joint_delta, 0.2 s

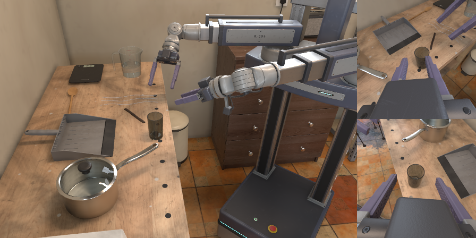R joints 53 19 19 50 -78 -80, 484 -454 199, 73 28 -63, 37 -93 0, 80. L joints -29 57 84 52 -57 -67, 558 -295 227, 15 -85 -51, -98 -17 0, 35. Torso joints 739. Camera 1253 237 757, -64 -51 -58, -62 79 0

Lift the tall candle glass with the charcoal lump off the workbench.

R499500500499501501500 L499500500501501500500 T472
